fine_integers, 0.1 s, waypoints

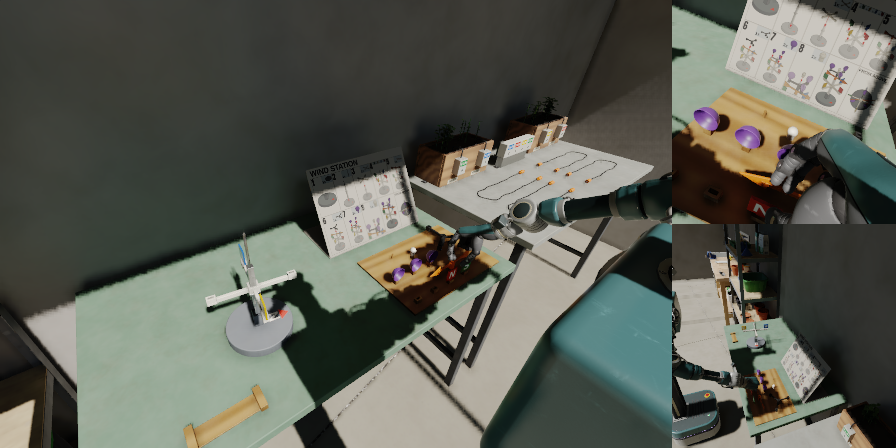R 452 -438 86, 1 34 -94, 100 -1 0, 20, tips 14 29 124, 24 64 126, 6 64 125, -10 40 66, -21 39 59. Base. Camera 88 270 683, 67 -49 -56, -58 -81 2
45194,-43754,8646,-20429,-20314,-3570,2003,1444,2916,12406,2399,6409,12551,615,6428,12533,-1013,4009,6591,-2121,3936,5916,0,0,0

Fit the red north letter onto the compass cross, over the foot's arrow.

45196,-43070,5102,-20418,-20393,-3497,2018,1454,2909,12404,2320,6472,12553,611,6339,12528,-1024,4072,6527,-2155,3943,5830,9,-25,7
